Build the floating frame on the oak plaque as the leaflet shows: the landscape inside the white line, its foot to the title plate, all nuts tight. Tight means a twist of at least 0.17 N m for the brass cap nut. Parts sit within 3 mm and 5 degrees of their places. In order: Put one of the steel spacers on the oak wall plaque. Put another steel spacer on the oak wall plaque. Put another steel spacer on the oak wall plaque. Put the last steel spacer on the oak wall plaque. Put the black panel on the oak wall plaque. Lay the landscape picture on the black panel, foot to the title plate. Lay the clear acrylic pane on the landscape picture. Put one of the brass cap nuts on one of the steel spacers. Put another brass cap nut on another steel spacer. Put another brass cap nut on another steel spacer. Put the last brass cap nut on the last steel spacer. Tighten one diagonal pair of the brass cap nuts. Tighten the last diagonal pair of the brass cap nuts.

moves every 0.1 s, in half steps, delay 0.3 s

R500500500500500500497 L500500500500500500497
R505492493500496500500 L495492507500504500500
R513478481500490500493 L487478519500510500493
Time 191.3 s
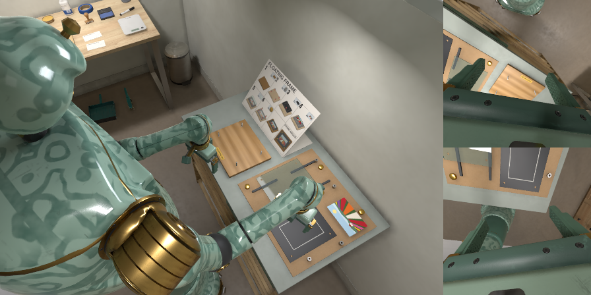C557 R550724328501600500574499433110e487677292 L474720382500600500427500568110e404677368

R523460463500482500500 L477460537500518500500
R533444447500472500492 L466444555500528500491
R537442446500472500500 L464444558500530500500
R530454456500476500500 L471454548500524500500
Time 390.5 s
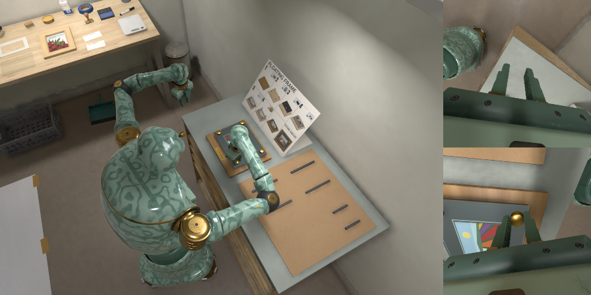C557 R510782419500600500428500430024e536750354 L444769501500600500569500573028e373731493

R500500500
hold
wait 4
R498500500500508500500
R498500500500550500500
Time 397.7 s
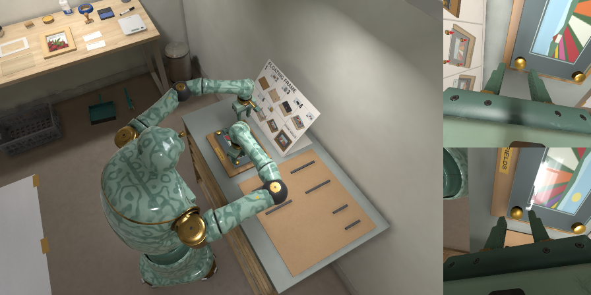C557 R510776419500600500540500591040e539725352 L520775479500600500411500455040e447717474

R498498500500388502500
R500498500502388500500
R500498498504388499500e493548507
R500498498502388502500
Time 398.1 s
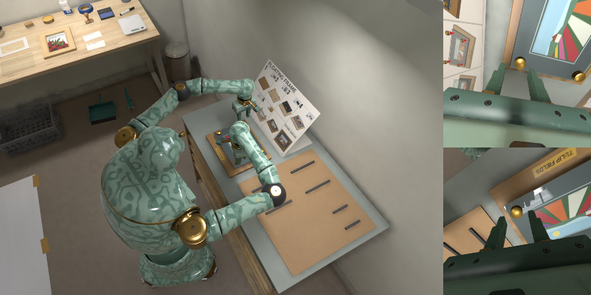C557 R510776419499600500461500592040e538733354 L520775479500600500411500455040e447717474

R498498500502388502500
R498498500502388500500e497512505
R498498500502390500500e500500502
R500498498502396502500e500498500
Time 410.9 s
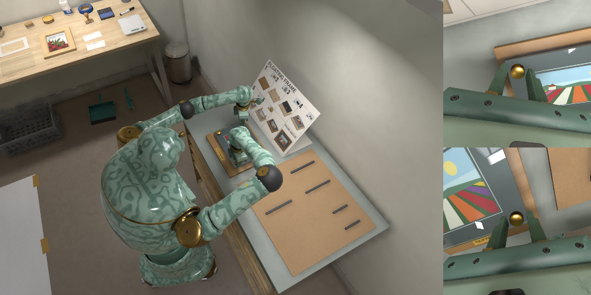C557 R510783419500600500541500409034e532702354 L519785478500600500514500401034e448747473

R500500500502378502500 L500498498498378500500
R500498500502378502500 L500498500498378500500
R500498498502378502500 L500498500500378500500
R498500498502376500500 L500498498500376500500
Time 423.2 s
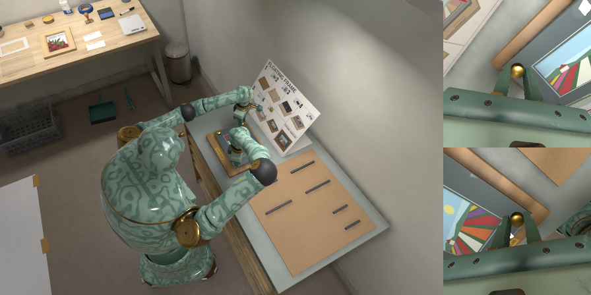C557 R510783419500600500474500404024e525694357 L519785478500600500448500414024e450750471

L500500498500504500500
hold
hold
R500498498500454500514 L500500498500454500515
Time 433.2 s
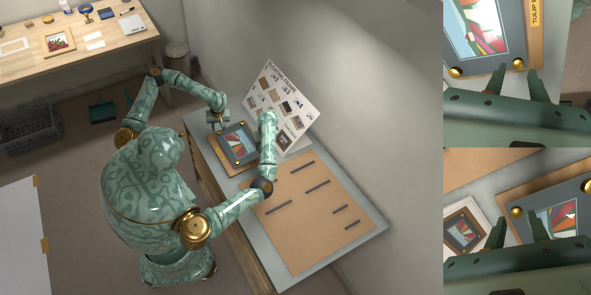C557 R542775434500600500406500465040e530743366 L487777463500600500401500490040e421705487

L500498498500500500500
hold
R500508498 L498508500
R500524498 L496524501
R500534498 L496532501
R500530498 L498530500
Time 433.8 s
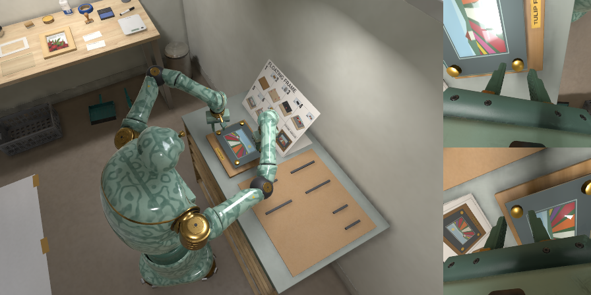C557 R542775434500600500406500465040e530744366 L487777463500600500401500489040e421705487

R498520498 L498520498
R500508498 L498508498
R498502498500500500460 L500502498500500500460
hold
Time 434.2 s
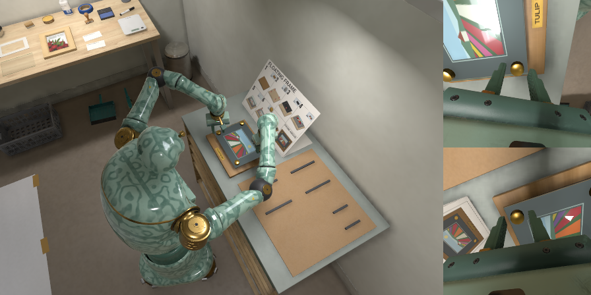C557 R542782434500600500406500465040e530749365 L487783463500600500401500490040e421709488

hold
R500498500
R500498500500526500500 L498498500500526500500
R500498500498574500500 L498498500500574500500
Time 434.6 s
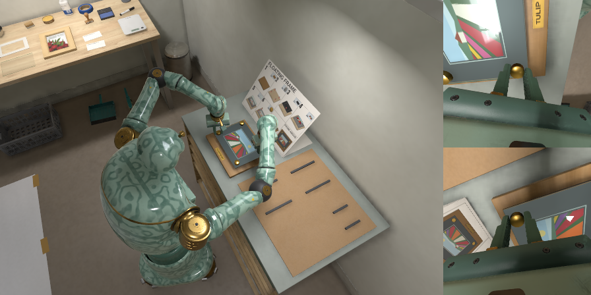C557 R542782433500600500406500465024e530749365 L487784463500600500401500490024e422709488

R500498500498610500500 L498498500502610500500
R500498500498622500500 L498498500502620500500
R500498500498624498500 L498498500502622500500
R502498500498626498500 L498498500500624502500
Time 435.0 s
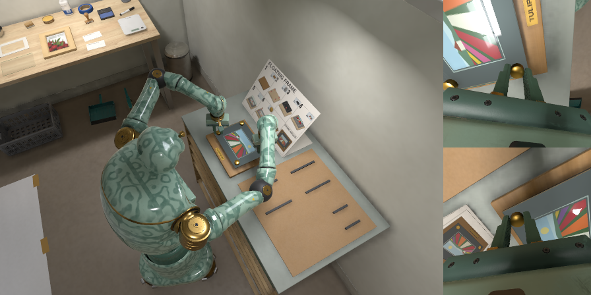C557 R542782433500600500400500498024e531746364 L487784463500600500403500524024e421713489

R502498500498626498500 L498498500502624502500
R502498498498624498500 L498498500502622500500
R502498498498624498500 L498498500502622500500
R502498498498624498500 L498498500502622502500
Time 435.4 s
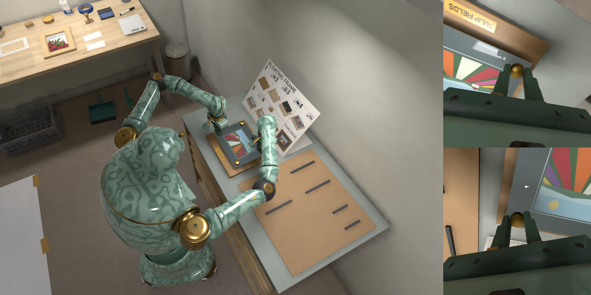C557 R542783434499600500436499577024e533741363 L487784463500600500459500591024e420720491

R504498497496624499500 L498498500502622500500
R504498497496624501500 L498498500504622499500
R502498498496624499500 L496498503504624499500
R501498496496626499500 L496500503504624499500
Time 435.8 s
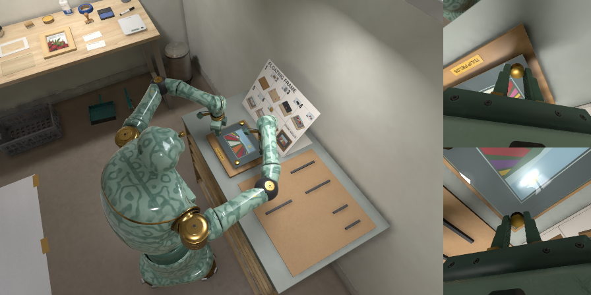C557 R541783434500600501520499598024e534736362 L487784463500600499545501589024e420727492

R501498496496624499500 L496500503502622500500
R501498496496626501500 L496500503502624500500
R501498496496626501500 L496500503502624500500
R501498496496624501500 L496500503504622499500
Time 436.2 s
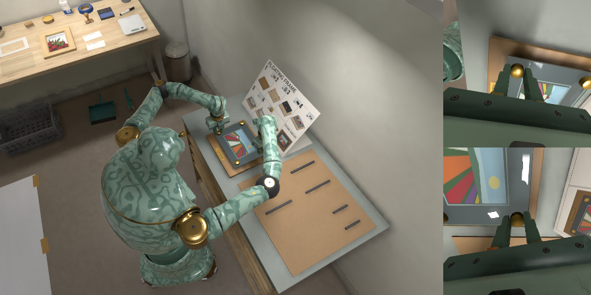C557 R542783434500600501589499545024e534730361 L487784463500600500598500520024e420734492

R501498496496622501500 L496500503504622499500e503540495
R501498496498624500500 L496500501502622500500
R501498496498626498500 L496500501502622500500
R499498496496626499500 L496500501502624500500
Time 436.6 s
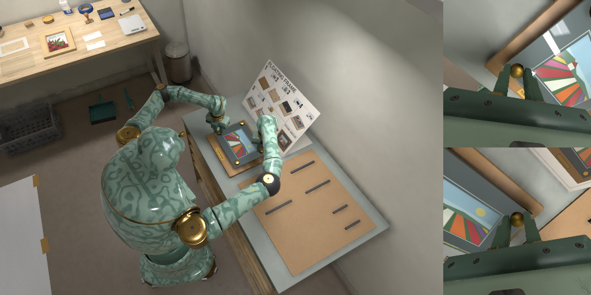C557 R542783434500600501591500458024e534725362 L487784463500600500577500436024e421741491

R499498496496624499500 L496500501502624502500
R499498496498624498500 L496500501502622502500
R499498496498622498500e489466506 L496500501502622500500
R499498496496624499500 L496500501502622500500
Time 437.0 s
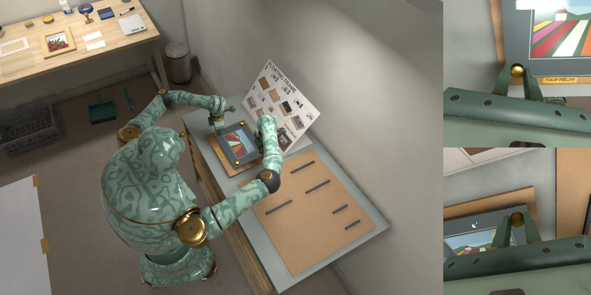C557 R542783434499600500523501403024e533719362 L487784463500600500498500400024e422748489

R500498498496598499500 L496500501502596500500
R502498498498548500500 L496500501502548500500
R502498498500512500500 L496500501502514500500
hold
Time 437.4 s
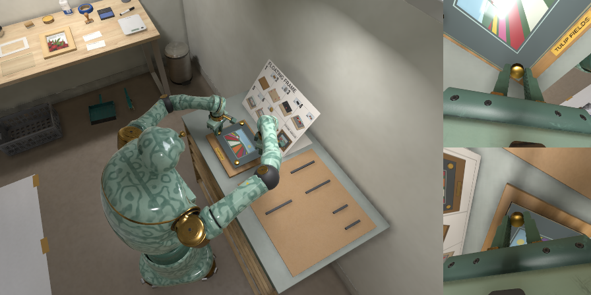C557 R542783434500600501448501415024e531714363 L487784463500600500428500431024e423753488

hold
R498498500500500500500 L498498500500500500500
hold
hold
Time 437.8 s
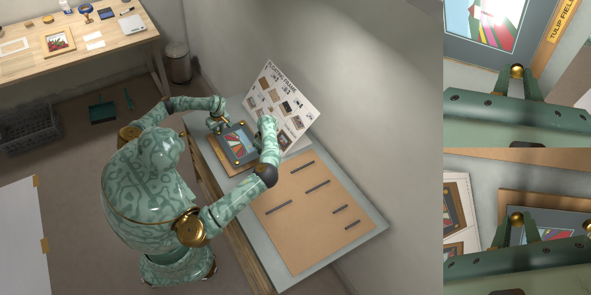C557 R542783434499600501431500428024e530713364 L487784463500600500414500448024e423755487

hold
L498498500500500500500
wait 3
R500498498500450498515 L498500500500446502514
R500498498500400500510 L496500501500396502510
R500498498502378500500 L498498500500378500500
R500498498502376502500 L500498498500376500500e492466512
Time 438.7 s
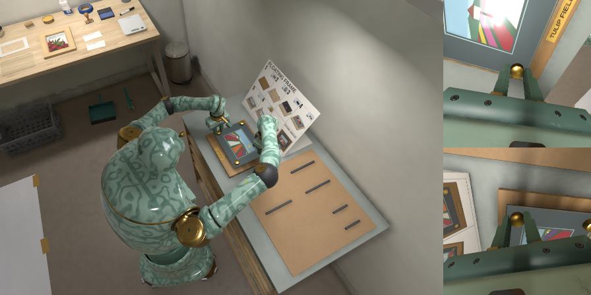C557 R542783434499600501431500428024e530713364 L487784463501600500414500449024e423755487

R500498498502376500500 L499498496500376500500
R500500498502378500500 L500498498500378498500
R500500500502378500500e506524497 L498498500500378498500
R500500500502378500500 L498498498498378498500
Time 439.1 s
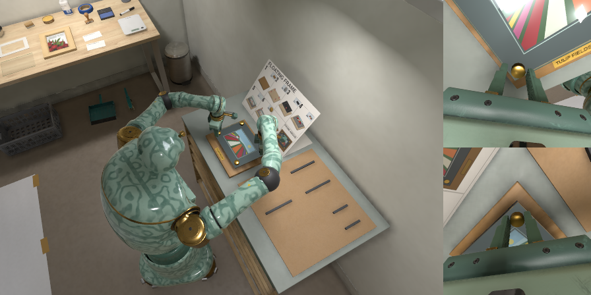C557 R542782434500600500514500401034e533721362 L487784463500600500489500401034e422746490

R498500498502378500500 L500498498498378500500
R498500498500376500500 L500498498498378500500
R500498500500376500500 L500498498498378500500
R498498500502378500500 L500498500500378500500
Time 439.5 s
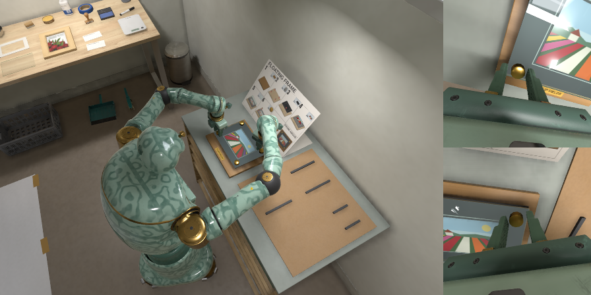C557 R542783434500600501586500449034e534726361 L487784463500600500571500429034e421738492

R498500498502378500500 L500498500500378500500
R500500498502378500500 L500498498500378498500e498474500
R500500500502378500500 L498498498498378498500
R500500500502376500500 L498498500498376500500
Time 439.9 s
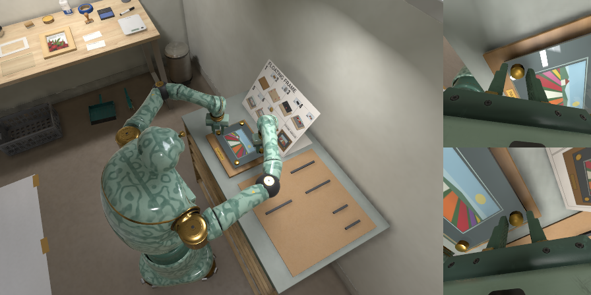C557 R542782434500600500597500525034e534731362 L487784463500600500600500500034e420732492

R498500498502376500500 L500498500498376500500
R500498498502378500500 L502498498498378500500
R500498500502378500500 L500498498498378500500
R500500500502378500500 L498498498500378500500
